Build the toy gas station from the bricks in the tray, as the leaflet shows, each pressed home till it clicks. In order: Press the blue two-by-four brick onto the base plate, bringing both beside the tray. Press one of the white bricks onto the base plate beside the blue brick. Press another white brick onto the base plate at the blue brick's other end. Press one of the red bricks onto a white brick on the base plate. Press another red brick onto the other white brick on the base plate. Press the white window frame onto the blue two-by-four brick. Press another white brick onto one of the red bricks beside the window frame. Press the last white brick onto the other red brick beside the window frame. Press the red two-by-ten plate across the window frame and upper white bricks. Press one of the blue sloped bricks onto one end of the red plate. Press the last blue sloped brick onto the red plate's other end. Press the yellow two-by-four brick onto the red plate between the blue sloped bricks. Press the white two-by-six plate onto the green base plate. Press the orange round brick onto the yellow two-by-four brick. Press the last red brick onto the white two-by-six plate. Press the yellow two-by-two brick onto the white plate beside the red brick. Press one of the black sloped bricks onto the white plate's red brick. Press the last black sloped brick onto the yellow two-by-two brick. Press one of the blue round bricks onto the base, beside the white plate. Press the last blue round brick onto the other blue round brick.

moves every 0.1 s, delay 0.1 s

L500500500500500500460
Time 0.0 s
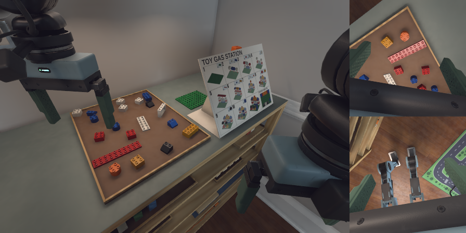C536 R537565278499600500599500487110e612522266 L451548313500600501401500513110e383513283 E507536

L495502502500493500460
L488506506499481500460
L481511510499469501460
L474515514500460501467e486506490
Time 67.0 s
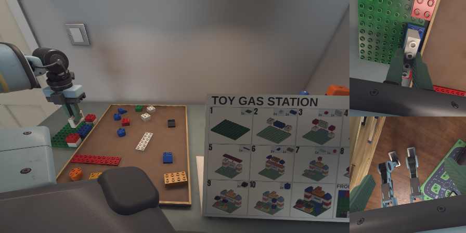C535 R559566234499600500560501420110e603523172 L403587374500600500600500494014e373530304 E553534

L500514500
L500511500
L500506500
L500503500
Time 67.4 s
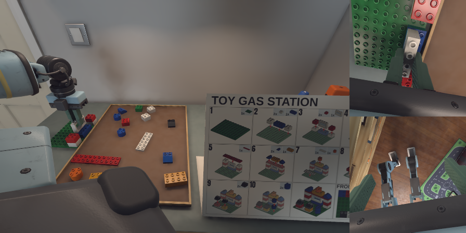C535 R559566234499600500560501420110e603523172 L403592374500600500600500494014e373531304 E553534

L500502501
L500502502
L500502502
L501503500
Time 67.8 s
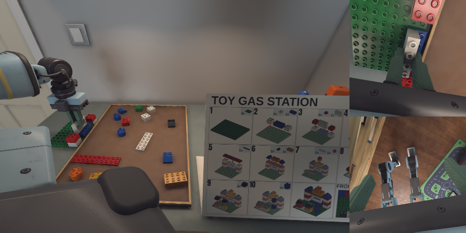C535 R559566234499600500560501420110e603523172 L403593375500600500600500494014e373531305 E553534

L502503498e498504498
L500504497
L497506499
L498510499
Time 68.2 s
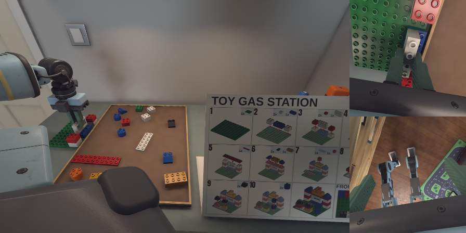C535 R559566234499600500560501420110e603523172 L404593375500600501600500494014e372532304 E553534

L499512500
L500507500
L500504500
L500503500
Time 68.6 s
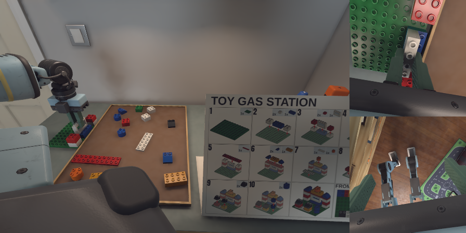C535 R559566235499600500560501420110e603523173 L403594375500600500600500494014e372532305 E553534

hold
hold
L500500500500500500500
hold
hold
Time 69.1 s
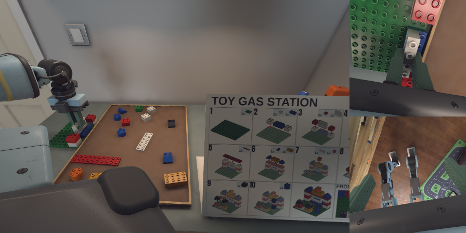C535 R559566234499600500560501420110e603523172 L403594374500600500600500494014e372532304 E553534

hold
L500500500500500500510
hold
hold
hold
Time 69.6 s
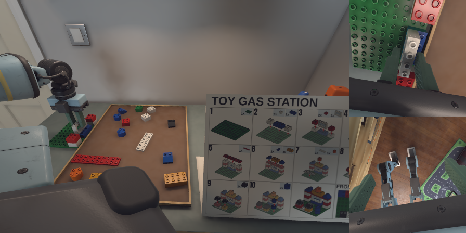C535 R559566234499600500560501420110e603523172 L403594374500600500600500494024e372532304 E553534

L500496500500499500500
L500486501500495500500
L502475503500491500521
L508464508500488501500
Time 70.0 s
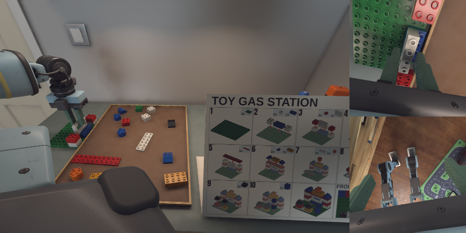C535 R559566234499600500560501420110e603523172 L404588375500600501600500501031e373530304 E553534

L518465516499486500500e511497522
L530479527499485500500e517504535
L539495534500486500500e523507542
L544507535500486501500e528511545
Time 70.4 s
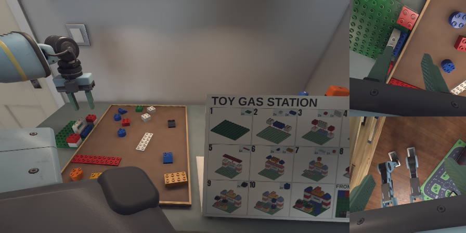C535 R559566234499600500560501420110e603523172 L415578385500600500598500522045e380531317 E553534

L546513532500485501500e530516543
L548516526501485500500e528519536
L551516519501486500500
L553515513501486500500
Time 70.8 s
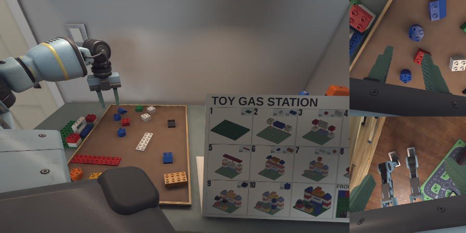C535 R559566234499600500560500420110e603523172 L436584396500600500590500543045e393538334 E553534

L554515507501486500500
L552514503500485500500
L547512501500487500500
L538509501501490500500
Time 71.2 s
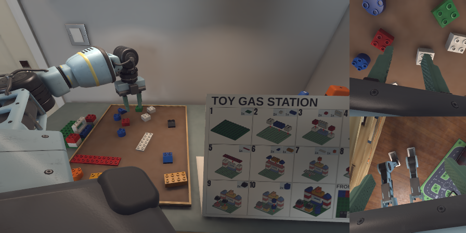C535 R559566234499600500560500420110e603523172 L458590398500600500579500561045e405547344 E553534

L526506500501494500500
L512503500500497500500
L503501500
hold
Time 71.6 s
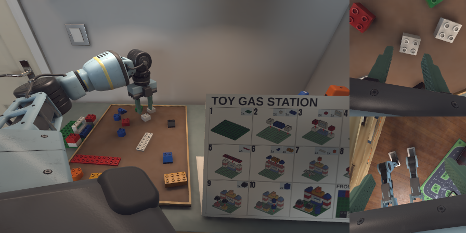C535 R559566234499600500560501420110e603523172 L465592399500600500576500566045e410550346 E553534

hold
L500510502500499500500
L500519503
L500522502
L500520501
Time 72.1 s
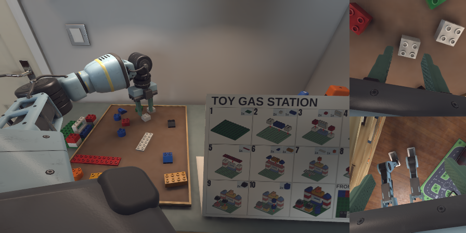C535 R559566234499600500560501420110e603523172 L465597399500600500575500566045e410551346 E553534

L500513500
L500505500
L500501500
hold
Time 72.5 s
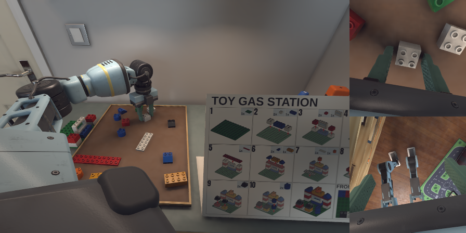C535 R559566234499600500560501420110e603523172 L465602399500600500575500566045e410551346 E553534

L500500500500500500460
L500500500500500500460
L500500500500500500462
hold
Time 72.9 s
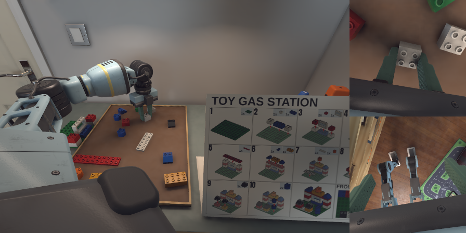C535 R559566234499600500560501420110e603523172 L465602399500600500575500566030e410551346 E553534

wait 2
L499488499
L495476497
L482472488500504500500
L468475478500509500500
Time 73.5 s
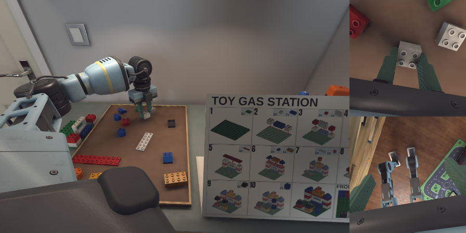C535 R559566234499600500560501420110e603523172 L464595398500600500575500566030e406548344 E553534

L457481471500513499500
L452488468499516499500e457468463
L451491467499517500500e460473459
L451492466499517500500e463475455
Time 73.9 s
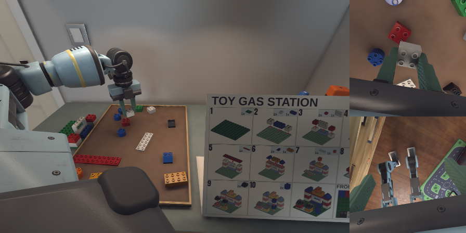C535 R559566234499600500560501420110e603523172 L445588386500600501587500549030e388535329 E553534

L450493466499517500500e467477452
L450493466499517500500e471483451
L451493466499517500500e474488449
L452493468500517500500e478492449
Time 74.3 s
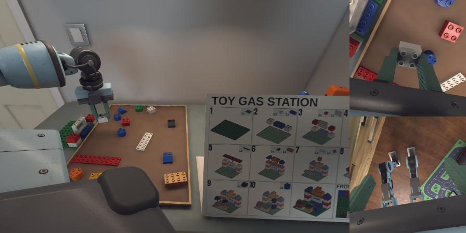C535 R559566234499600500560501420110e603523172 L424585371500600501597500525030e375527308 E553534

L457494471499517500500e483496455
L465496476499517500500e488500464
L477502484499514500500
L487506492500509500500
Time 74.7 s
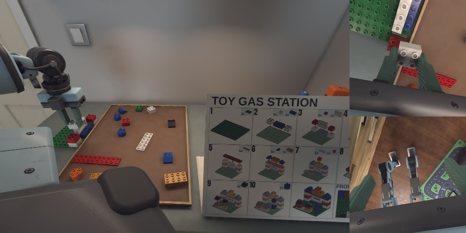C535 R559566234499600500560501420110e603523172 L407583360500600500600500500030e369526292 E553534

L495504497500505500500
hold
L500500500
hold
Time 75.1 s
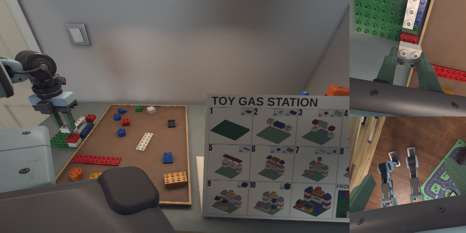C535 R559566234499600500560501420110e603523172 L404585358500600500600500494030e369527290 E553534

L500501501
L500505501
L500509501500499500500
L500513500
L500514500
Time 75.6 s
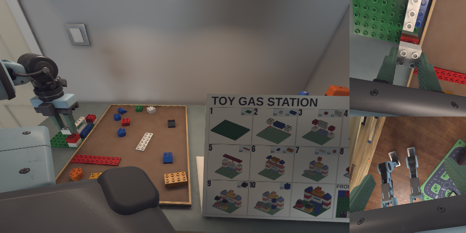C535 R559566234499600500560501420110e603523172 L404588359500600500600500495030e369527291 E553534

L500510500
L500506500
L500504500
L500503500
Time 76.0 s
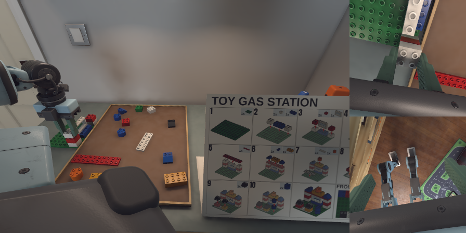C535 R559566234499600500560501420110e603523172 L404592359500600500600500495030e369528291 E553534

L500502501
L500502502
L501503500
L502503498
L500504497
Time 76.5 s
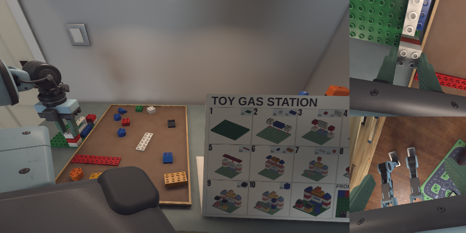C535 R559566234499600500560501420110e603523172 L405592359500600500600500495030e369528291 E553534

L497506498
L498510499e499506501
L500511500
L500508501
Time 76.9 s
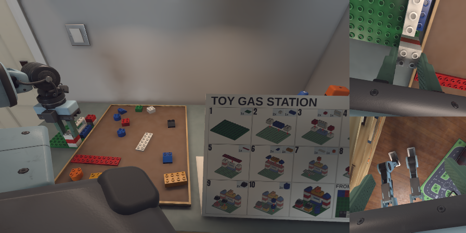C535 R559566235499600500560501420110e603523173 L404592359500600501600500495030e368529291 E553534

L500504501
L500503500
hold
hold
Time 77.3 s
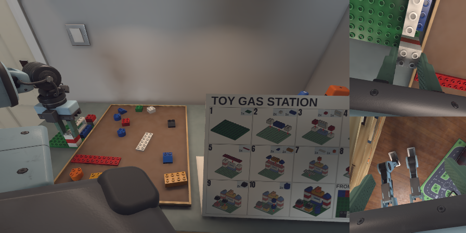C535 R559566234499600500560501420110e603523173 L404592359500600501600500495030e369528291 E553534

L500500500500500500500
hold
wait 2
L500500500500500500510
hold
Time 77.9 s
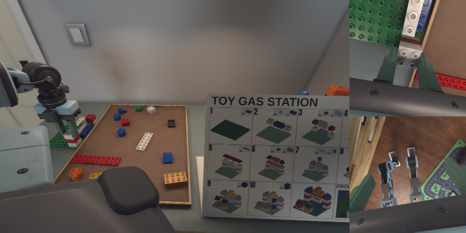C535 R559566234499600500560501420110e603523172 L404592359500600501600500494032e369528291 E553534

hold
hold
hold
L500490501500497500500
L502478503500494500505
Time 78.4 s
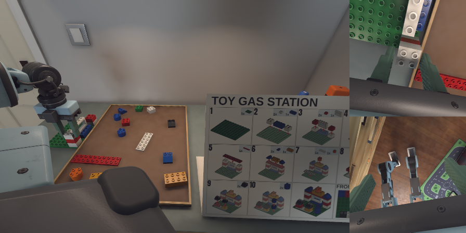C535 R559566234499600500560501420110e603523172 L405591359500600501600500496040e369528291 E553534

L513473512499491500500
L528475524499489500500e511496533
L539487535500487500500e516502547
L546500541500487500500e521508554
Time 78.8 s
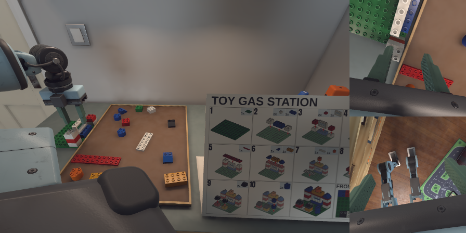C535 R559566234499600500560501420110e603523172 L415581368500600500599500512045e373526303 E553534

L548508542500487500500
L549511542500487500500
L548511543501487500500
L548511543501487500500
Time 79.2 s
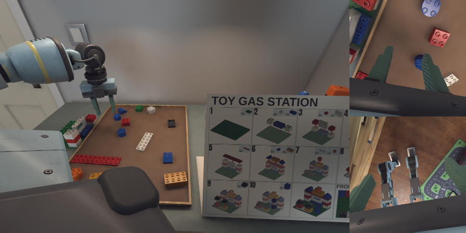C535 R559566234499600500560500420110e603523172 L436585386500600499595500531045e387532327 E553534

L549511543501487501500
L548511543501487501500
L547511541501487500500
L544510539501487500500e558530530
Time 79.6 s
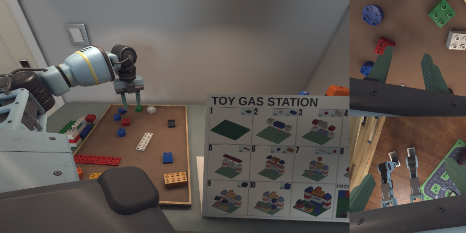C535 R559566234499600500560500420110e603523172 L456589404500600499587500549045e409549346 E553534

L537507533501490501500e554518522
L529504526502493501500
L517503515
hold
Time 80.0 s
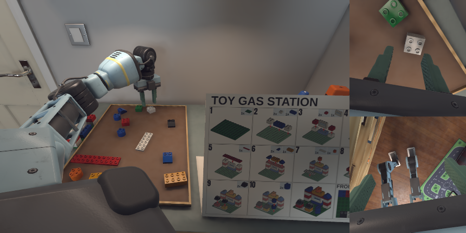C535 R559566234499600500560500420110e603523172 L469592414500600499581501559045e427554353 E553534

L499499502
L499499501501499500500
hold
hold
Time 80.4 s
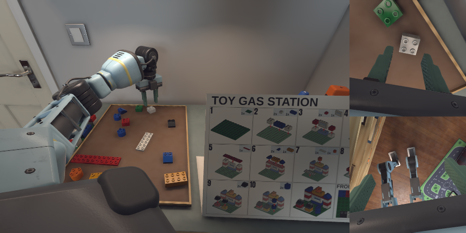C535 R559566234499600500560501420110e603523172 L469592415500600500580500560045e428554353 E553534

L499509502500499500500
L499518503
L500522502500499500500
L500520501
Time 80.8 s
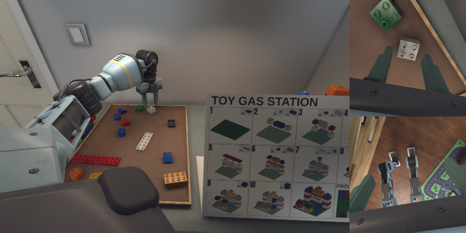C535 R559566234499600500560501420110e603523172 L469598416500600500579500561045e428556352 E553534

L500513500
L500505500
L500501500
hold
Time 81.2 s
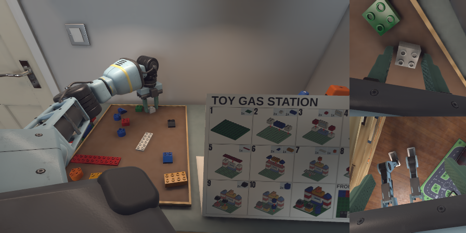C535 R559566234499600500560501420110e603523172 L469601416500600500579500561045e427557352 E553534

L500501500500500500460
L500501500500500500460
L500500500500500500460
L500500500500500500469
hold
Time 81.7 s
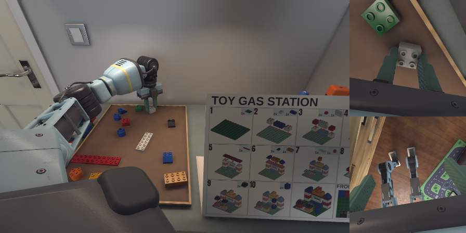C535 R559566234499600500560501420110e603523172 L469602416500600500579500561030e427557352 E553534

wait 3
L499488499
L495476498
L482472493500504500500
L468475487500508500500
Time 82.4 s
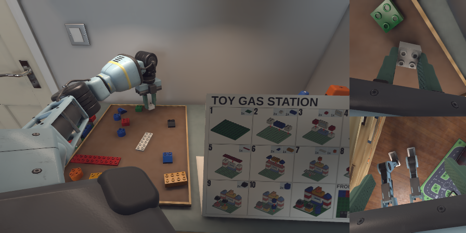C535 R559566234499600500560501420110e603523172 L466594415500600500581500559030e424554352 E553534

L456482483499512500500
L451488480499515500500
L450491479499515499500
L449492479499515499500
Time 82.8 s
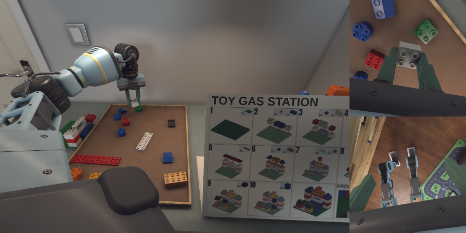C535 R559566234499600500560501420110e603523172 L446588406500600501591500542030e404546343 E553534

L448492479499516500500
L448492479500516500500
L449493479500516499500e468476465
L450493479499515500500e473484467
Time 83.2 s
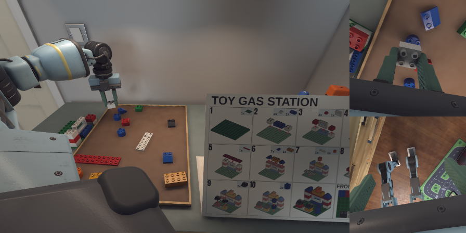C535 R559566234499600500560501420110e603523172 L424584398500600501598500519030e388533329 E553534

L455494481499515500500
L463497485499515500500
L476502490500512500500
L487505495500509500500
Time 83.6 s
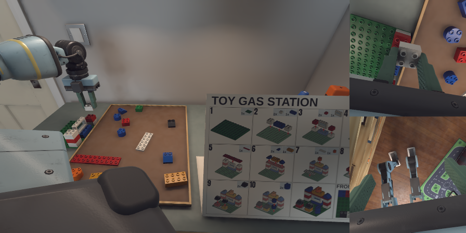C535 R559566234499600500560501420110e603523172 L408583391500600500600500498030e381529319 E553534

L495504498
L498502500
hold
hold
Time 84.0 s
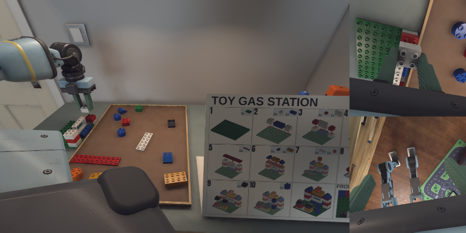C535 R559566234499600500560501420110e603523172 L406585391500600500600500494030e381529318 E553534

L501505500
L501510500
L501513500
L500513500
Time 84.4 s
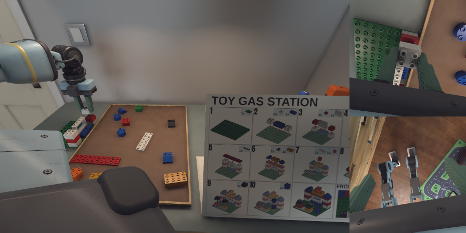C535 R559566234499600500560501420110e603523172 L407588391500600500600500494030e381529318 E553534

L500510500
L500506500
L500504500
L500503501
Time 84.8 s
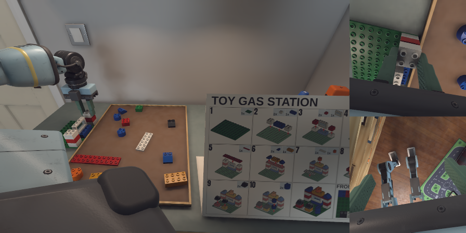C535 R559566234499600500560501420110e603523172 L407591391500600500600500494030e381529318 E553534

L500502502
hold
L501503500
L502504498
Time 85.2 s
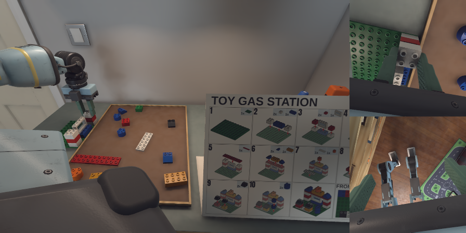C535 R559566234499600500560501420110e603523172 L407591391500600500600500494030e381529319 E553534

L500505498
L497506499
L498510500
L499512500
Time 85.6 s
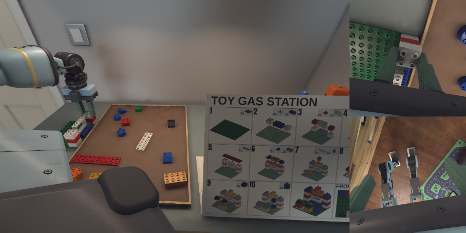C535 R559566234499600500560501420110e603523173 L406592391501600501600500494030e380529319 E553534

L500508501e500504501
L500504501e500505502
L500503500
hold
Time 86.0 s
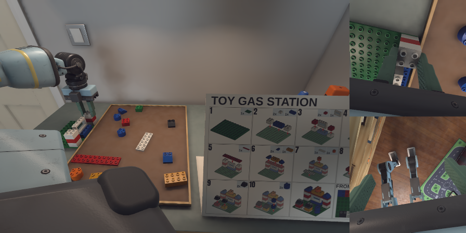C535 R559566234499600500560501420110e603523172 L407592391500600500600500494030e380530319 E553534

hold
L500500500500500500500
hold
hold
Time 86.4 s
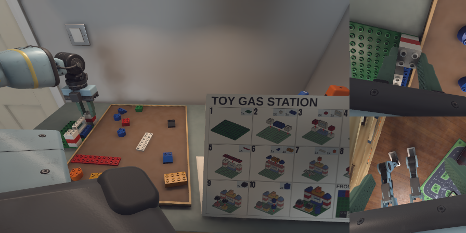C535 R559566234499600500560501420110e603523172 L407592391500600501600500494030e380530318 E553534

hold
L500500500500500500510
hold
hold
L500492499499507500500
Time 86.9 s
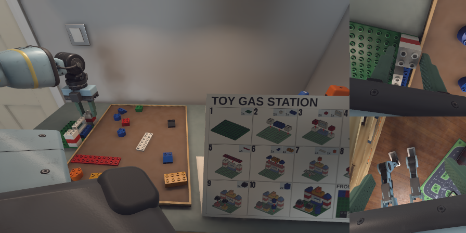C535 R559566234499600500560501420110e603523172 L407592391500600501600500494040e380530318 E553534

L499481497499516500505
L497477484500525500500
L495479467500531499500e484492470
L498485453499534499500e481494461
